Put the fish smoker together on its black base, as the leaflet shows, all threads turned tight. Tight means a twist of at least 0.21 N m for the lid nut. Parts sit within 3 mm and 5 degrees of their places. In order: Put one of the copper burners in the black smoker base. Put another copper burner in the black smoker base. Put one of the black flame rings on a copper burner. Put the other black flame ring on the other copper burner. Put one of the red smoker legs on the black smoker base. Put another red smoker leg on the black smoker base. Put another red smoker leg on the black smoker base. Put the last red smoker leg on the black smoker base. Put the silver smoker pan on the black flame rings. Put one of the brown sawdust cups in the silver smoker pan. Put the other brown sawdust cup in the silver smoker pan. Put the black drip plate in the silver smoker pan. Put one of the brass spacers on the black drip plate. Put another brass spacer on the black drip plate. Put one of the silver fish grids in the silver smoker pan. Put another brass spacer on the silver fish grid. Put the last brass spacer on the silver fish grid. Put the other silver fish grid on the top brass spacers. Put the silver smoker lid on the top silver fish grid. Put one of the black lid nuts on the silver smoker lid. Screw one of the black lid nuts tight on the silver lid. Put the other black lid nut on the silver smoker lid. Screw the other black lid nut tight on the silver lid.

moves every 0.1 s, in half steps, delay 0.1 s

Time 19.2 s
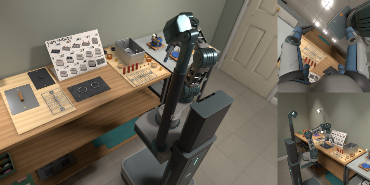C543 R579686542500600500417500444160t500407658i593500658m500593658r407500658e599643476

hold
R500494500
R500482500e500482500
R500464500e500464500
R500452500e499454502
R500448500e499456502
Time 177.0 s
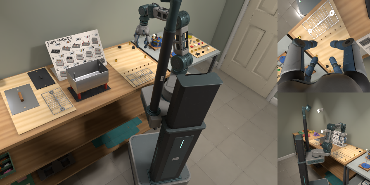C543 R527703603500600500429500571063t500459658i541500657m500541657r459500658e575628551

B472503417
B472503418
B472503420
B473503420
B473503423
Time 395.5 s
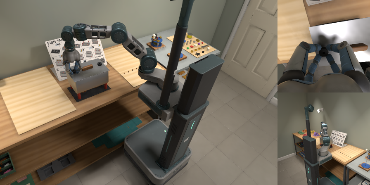C543 R411714522500600500594501467030t500476658i524500657m500525657r476500658e483645529

R502500501500588500500t500505498i496500498m500497499r506500498
R500500500500602500500t500512496i488500495m500489495r516500494
R500500500500606500500t500516493i480500490m500481490r523500489
R502500501500606500500t500515493i479500490m500479489r522500489
R502500501500606500500e501492486
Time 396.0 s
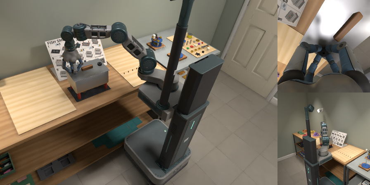C543 R411714522500600500539500408024t500479657i521500656m500522656r478500657e483644528

R500500500500606500500i481500490
R500500500500604500500
R502500501500604500500
R502500501500606500500
R500500503500606500500
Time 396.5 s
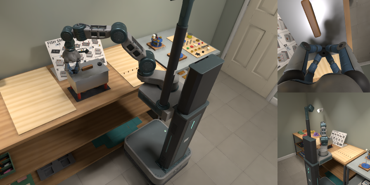C543 R411714522500600500447500415024t500479657i521500656m500522656r478500657e483643525

R500500503499606502500
R500500503499606502500
R500500503500606500500
R500500503500606500500
R500500503500606500500i480501489r521501488
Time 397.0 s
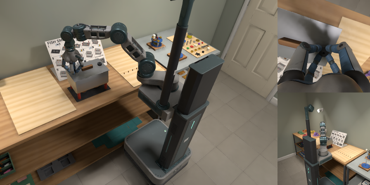C543 R411714522500600500400500496024t500479657i521500656m500522656r478500657e484642522

R500500503500604500500i480501489r521501488
R500500503500604500500i480501489r521501489
R500498503499606502500
R503500502499606502500i480501489r521501489
R503500502500606500500i480501489r521501489
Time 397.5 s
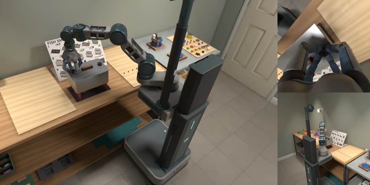C543 R411714522499600500440500580024t500479657i521500656m500522656r478500657e483642520

R503500502500606500500i480501489r521502489
R502500501500606500500i480502489m500481490r521502489e500506483
R503500502500606500500i480502489r521502489
R503500502500606500500i480502489r521502489
R503500502500606500500i480502489r521502489
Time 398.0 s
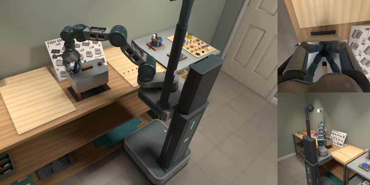C543 R411714522499600500532500595024t500479657i521500656m500522656r478500657e483643516

R502500501500606500500i480502489r521502489
R502500501500606500500i480502489r521502489
R503500502500604500500i480502489m501481490r521502489
R502500501500598500500i480502489m501481490r521502489
R502500501500562500500i480502489m501481490r521502489
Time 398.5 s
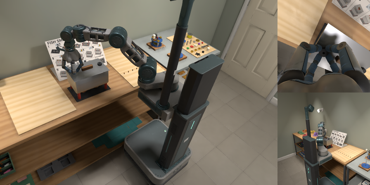C543 R411714522499600500596501528024t500479657i521500656m500522656r478500657e483644514

R502498501500524500500i480502489m501481490r521502489
Ri480502489m501481490r521502489
Ri480502489m501481490r521502489
Rt500510495i485502492m501485493r516502492
R502500501500496500500t500504499i495501498m500495498r506501498
R502500501500490500500t500499500i501500500m500501500r499500500
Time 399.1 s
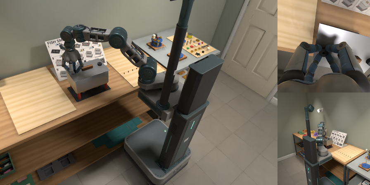C543 R411714522499600500600501509024t500479657i521500656m500522656r478500657e483645514

R502500501500482500500t500497500i503500500m500503500r497500500
R502500501501472498500t500495500i505500500m500505500r495500500
R501500498501442498500t500493500i508500500m500508500r493500500
R500500500500410500500t500493500i506500501m500505501
R500500500500396500500t500497500r497500500
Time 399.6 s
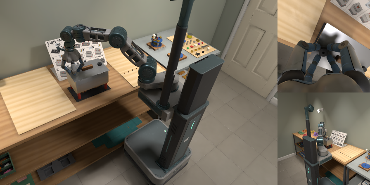C543 R411714522500600501591500542038t500471657i528500657m500529657r471500657e483644514

R502498501500394500500e501496506
R500498500500392500500i501500500
R500500500500392500500i501500500
R500500500500392500500m500501500
R500500500500394500500
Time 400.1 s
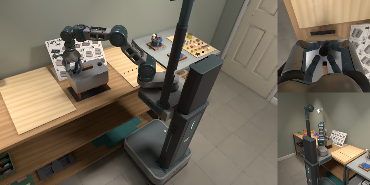C543 R411714522499600500515500599041t500470657i530500657m500530658r469500657e484643516

R500498500500394500500
R500500500500392500500
R502500501501392498500
R500500500501394498500
R500500500500394500500
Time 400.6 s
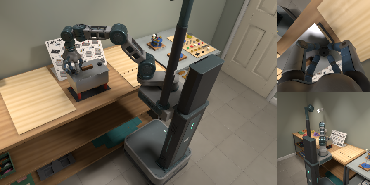C543 R411714522499600501426499567042t500470657i531500657m500531658r469500657e484642519

R502500501500394500500
R502498501500392500500
R500498500501392498500e496502505
R500500500501394498500
R501500498500394500500
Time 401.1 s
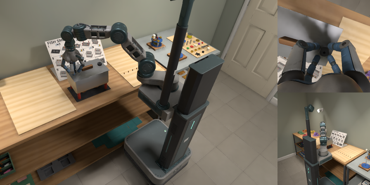C543 R411714522499600500403500476042t500470657i531500657m500531658r469500657e484642522

R500500500500394500500
R499500502500392500500
R500500500501392498500
R502500501500394500500
R500500500500394500500
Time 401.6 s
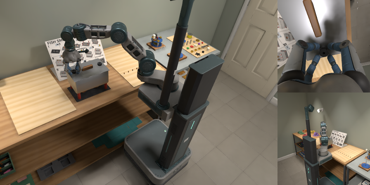C543 R411714522500600500467500406042t500470657i531500657m500531658r469500657e483643525

R500500500500394500500
R500500500500394500500
R500498500500392500500
R502500501500392500500
R500500500500394500500
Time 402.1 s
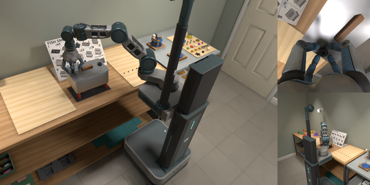C543 R411714522500600500560500420042t500470657i531500657m500531658r469500657e483644528

R500500500500394500500
R500500500500400500500
R500500500500436500500
hold
hold
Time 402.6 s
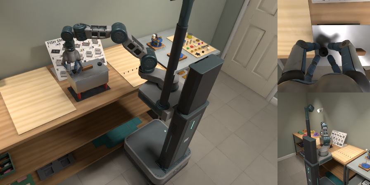C543 R411714522500600500599500485042t500470657i531500657m500531658r469500657e483646530

hold
R500500500500504500500t500504500i495500500m500495500r505500500
R500500500500506500500
R500500500500508500500t500505500i495500500m500495500r505500500
R502498501500510500500t500505500i495500500m500495500r505500500
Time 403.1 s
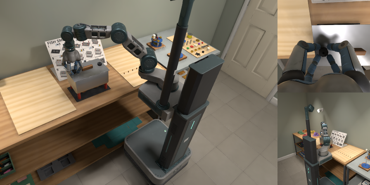C543 R411714522500600500598500482035t500473657i527500657m500527658r473500657e483646530

R502498501500516500500t500505500i495500500m500495500r505500500
R500500500500528500500t500499500i495500500m500495500r501500500
R500500500500558500500t500501499i499500499m500499499r502500499
R500500500500590500500t500507497i491500496m500491496r510500496
R500500500500604500500t500513494i483500491m500483491r519500491
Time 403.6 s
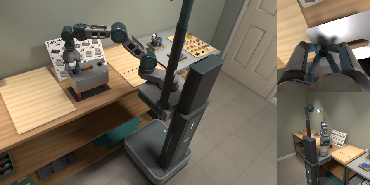C543 R412714522500600500587500450029t500475657i523500658m500523658r475500658e483645529

R500500500502606501500t500516493i478500488m500477488r524500488
R500500500502606501500
R500498500500606500500i479500489e501492486
R500498503500606500500
R502498501500608500500
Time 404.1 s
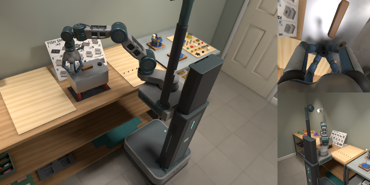C543 R411714522500600500508500400025t500478657i521500657m500522657r477500657e483644527

R502498501500608500500
R500498503500606500500
R500498503500606500500
R500498503500606500500
R500498503500606500500
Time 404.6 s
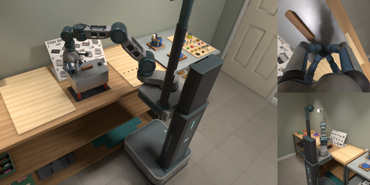C543 R411714522500600500421500438025t500478657i522500657m500522657r477500657e483643524

R502498501500608500500
R502498501500608500500
R502498501500606500500
R503498502500606500500
R503498502499606502500
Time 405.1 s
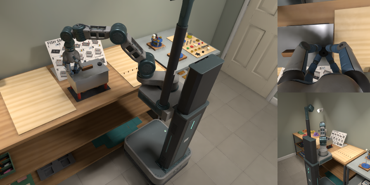C543 R411714522500600500405500531025t500478657i522500657m500522657r477500657e483642521

R503498502500606500500
R503498502500606500500
R502498501500608500500
R503498502500608500500
R503498502500606500500
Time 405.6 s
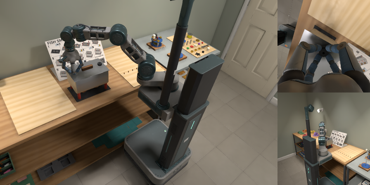C543 R411714522500600500473500596025t500478657i522500657m500522657r477500657e483643519

R502498501500606500500
R502498501500606500500e501506486
R502498501500606500500
R503498500500606500500
R502498501500606500500
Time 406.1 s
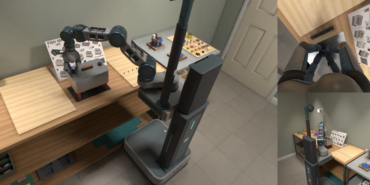C543 R411714522500600500564500577025t500478657i522500657m500522657r477500657e483644516

R502498501500606500500
R502498501502600501500
R502498501502564501500
R502498501500524500500
hold
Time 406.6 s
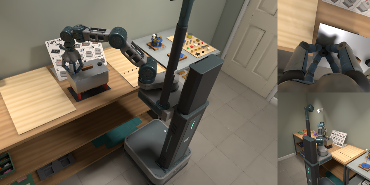C543 R411714522500600500599500510025t500478657i522500657m500522657r477500657e483645514

hold
R502498501500496500500t500510495i484500492m500484492r517500491
R502498501500492500500t500504499i494500498m500494498r506500498
R500498500500484500500t500499500i501500500m500501500r499500500
R500498500500472500500t500497500i503500500m500503500r497500500
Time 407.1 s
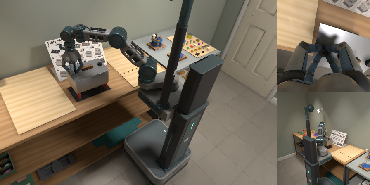C543 R411714522500600500599500514027t500477657i522500657m500522657r476500658e483645514

R500500500500440500500t500495500i505500500m500505500r495500500
R502500501500410500500t500493500i507500500m500507500r494500500
R501500498500396500500t500496500
R501500498500394500500e503496502
R500500500500394500500
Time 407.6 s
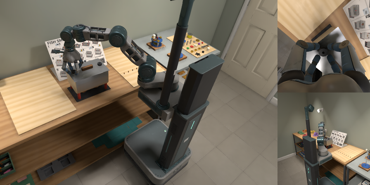C543 R411714522500600500567500574041t500470657i530500657m500530657r470500658e483644516

R500500500500392500500
R500500503500392500500
R502500501500394500500
R501498498500394500500
R500498500500394500500
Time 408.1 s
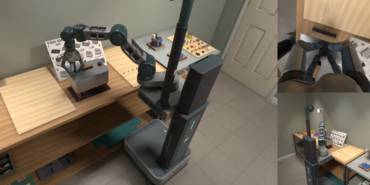C543 R412714522500600500476499597042t500470657i530500657m500531657r469500658e484643518

R499500502500392500500
R500500500500392500500
R500500500500394500500
R500500500500394500500
R500500500501394498500
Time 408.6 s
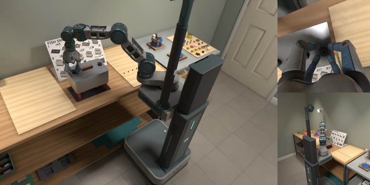C543 R411714522499600500406499534042t500470657i530500657m500531657r469500658e484642521

R500498500501394498500
R500498500500394500500
R502500501500392500500e501500506
R502500501500392500500
R501500498501394498500
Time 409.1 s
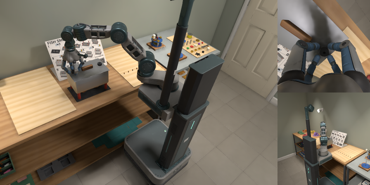C543 R411714522499600500420499440042t500470657i530500657m500531657r469500658e484642524

R502500501501394498500
R500500500500394500500
R500500500500394500500
R500500500500394500500
R500500500500392500500
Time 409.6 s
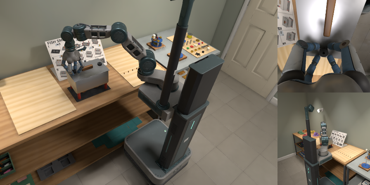C543 R412714522500600500505500400042t500470657i530500657m500531657r469500658e483643526

R500500500500392500500
R500500500500394500500
R500500500500394500500
R502500501500394500500
R500498500500400500500
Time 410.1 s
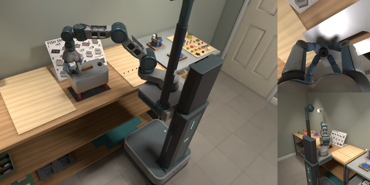C543 R411714522500600500586500449042t500470657i530500657m500531657r469500658e483645528

R500498500500436500500
R500500500
hold
hold
R500500500500504500500t500504500i496500500m500495500r506500500
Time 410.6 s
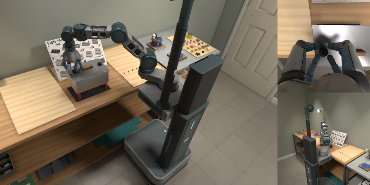C543 R412714522500600500599500485042t500470657i530500657m500531657r469500658e483646529

R500500500500506500500
R500498500500508500500t500504500i496500500m500495500r506500500
R500498500500510500500t500504500i496500500m500495500r506500500
R500500500500516500500t500504500i496500500m500495500r506500500
R502500501500528500500t500504500i496500500m500495500r501500499
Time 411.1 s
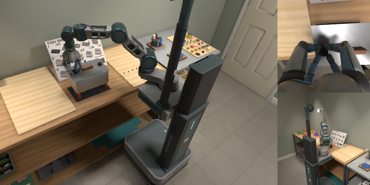C543 R411714522500600500598500478030t500475657i525500657m500524657r476500658e483645529

R500500503500558500500t500499500i496500500m500498500r500500499
R500500503500590500500i495500500m500500499
R500500500500604500500i495500500m500500499
R500500500500606500500t500504499i496500498m500493498r506500498
R500500500500606500500t500510496i488500493m500484493r515500493
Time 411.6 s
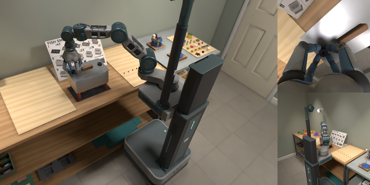C543 R412714522500600500561500421029t500475657i521500658m500524658r475500658e483645528

R500500500500608500500t500514494i480500489m500477489r523500489
R500500500500608500500t500514493i478500488m500476487r524500488
R500500500500606500500
R499500502500606500500t500513494
R499498502500606500500
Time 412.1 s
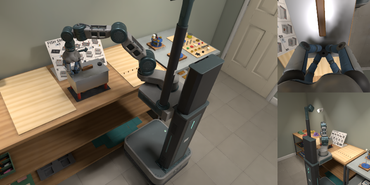C543 R412715522500600500469500405024t500478656i520500657m500521657r477500657e483643526

R499498502500608500500
R500500503500608500500
R500500503500606500500
R500498503500606500500
R500498503500608500500
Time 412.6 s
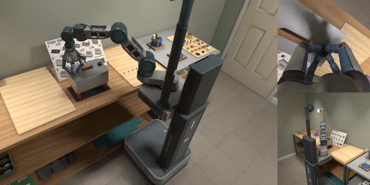C543 R411715521500600500404499473024t500478656i521500657m500521657r477500657e483643524

R500500503500608500500e500500480
R500498503500606500500
R503498502500606500500
R502500504500608500500
R503498502500608500500
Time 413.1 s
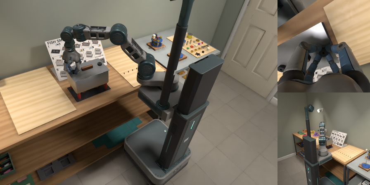C543 R411715522499600500424499565024t500478656i521500657m500521657r477500657e484642519

R503498502500606500500
R503500502500606500500
R503500502498608499500
R503498502498608499500
R503500502500606500500i479501489m501476487r522501488
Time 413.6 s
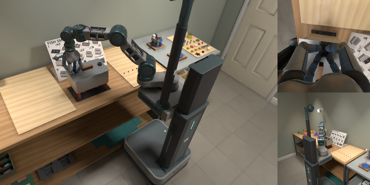C543 R411715522500600500513500599024t500478656i521500657m500521657r477500657e483643517

R504500501500606500500
R504498501500606500500
R503498500500606500500
R503498500500608500500i479501489m501476487r522501488
R503498500500600500500i479501489m501476487r522501488
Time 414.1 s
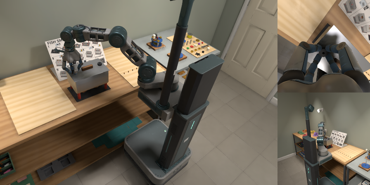C543 R411715522500600500589500545024t500478656i521500657m500521657r477500657e483644515

R503500500500562500500i479501489m501476487r522501488
R503498500500524500500i480501489m502476487r522501488
Ri480501489m502476487r522501488
Ri480501489m502476487r522501488
R500498500500498500500t500510496i484501492m501482491r517501492
R500498500500494500500t500503499i495500498m500494498r506500498
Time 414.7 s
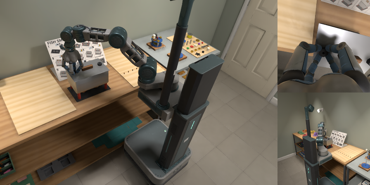C543 R411715522500600500600500508024t500478656i521500657m500521657r477500657e483645514

R503498500500490500500t500499500i501500500m500501500r499500500
R503500500500484500500t500497500i503500500m500503500r497500500
R500500500500472500500t500495500i505500500m500505500r495500500
R500500500500440500500t500493500i508500500m500508500r494500500
R500500500500410500500t500495500m500506500e500500500
